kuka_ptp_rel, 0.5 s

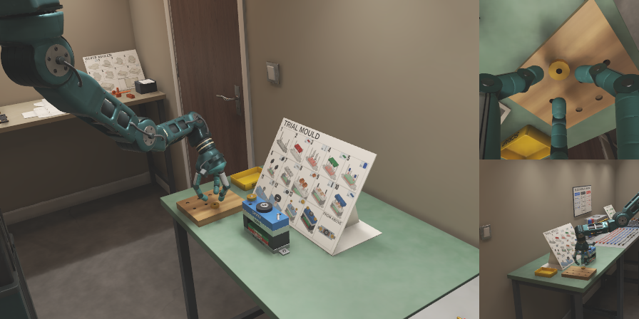R joints -35 39 46 -39 -94 -77, 515 222 72, 0 0 -100, -38 93 0, 42, tips 0 -29 152, 25 15 152, -26 15 152. Torso joints 831. Base. Camera 17 -977 746, 41 82 -39, 88 -47 -7

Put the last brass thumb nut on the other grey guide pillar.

PTP_REL {A1 0.12, A2 0.28, A3 -2.38, A4 0.05, A5 1.71, A6 1.22}
GRIP(41.7)
